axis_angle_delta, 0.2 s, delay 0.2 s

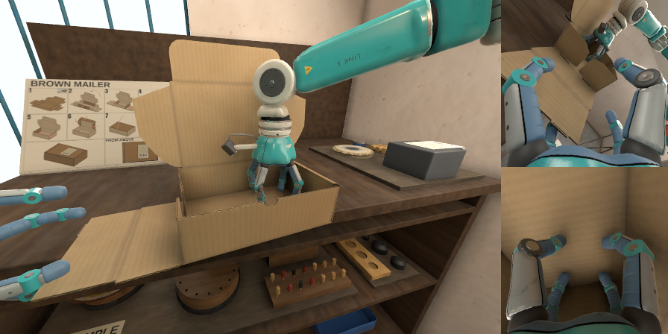R 505 -81 15, 0 -1 -100, 78 -63 1, 66, tips 0 -40 123, 37 0 123, 0 40 123, -40 0 123. L 361 203 47, 51 -86 -7, 4 -6 100, 99, tips 0 56 123, 56 0 123, 0 -56 123, -56 0 123. Base. Head -5 21. Camera 169 -7 203, 93 -8 -35, -8 -100 0

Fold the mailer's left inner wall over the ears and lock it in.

right position: 0.0 -0.4 -1.5; rotation: 0.81 -0.09 -0.57 0.2; gripper: 6.7; thumb: 0.0 0.0 0.0; index: -0.2 0.0 0.0; middle: 0.0 0.1 0.0; ring: 0.9 0.0 0.0
left position: 0.6 -0.3 2.0; rotation: -0.96 -0.29 -0.02 0.3; gripper: 9.9; thumb: 0.0 0.0 0.0; index: 0.0 0.0 0.0; middle: 0.0 0.0 0.0; ring: 0.0 0.0 0.0
